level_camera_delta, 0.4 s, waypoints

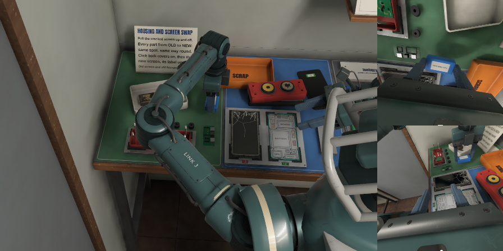R 290 862 734, -86 51 5, 6 1 100, 52. L 68 956 881, 0 100 0, 15 0 99, 67. Base. Camera 1010, 0 77 63, 100 0 0

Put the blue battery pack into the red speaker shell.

R500500500500500500500 L465474476500533500490
